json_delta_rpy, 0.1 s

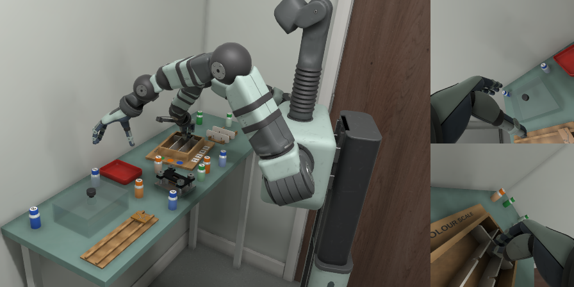R 456 -499 49, -6 -10 -99, -16 -98 11, 0, tips 13 31 105, 20 43 106, 5 43 106, -8 36 48. L 561 29 271, 0 0 -100, -100 0 0, 81, tips 13 10 103, 18 -89 104, 3 -89 105, -11 -90 102. Base. Camera 157 1059 825, 10 -89 -45, -99 -15 8

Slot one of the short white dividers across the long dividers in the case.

{"right": {"grip": 0.03, "thumb": {"thumb_x": -0.1, "thumb_y": -0.9, "thumb_z": 0.3}, "index": {"index_x": 0.1, "index_y": 1.2, "index_z": 0.2}, "middle": {"middle_x": 0.1, "middle_y": 1.2, "middle_z": 0.3}}}
